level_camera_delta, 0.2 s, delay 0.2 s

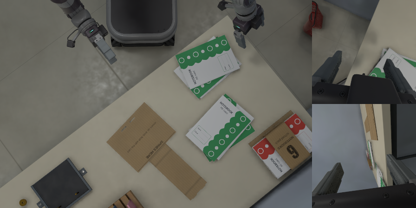R -157 1278 308, 61 11 -79, -6 99 8, 94. L 340 1248 389, 34 90 -27, -63 1 -77, 94. Base. Camera 1362, 0 99 11, 100 0 0

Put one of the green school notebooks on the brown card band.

R500524500500500500500 L499524500500500500500 B500500500
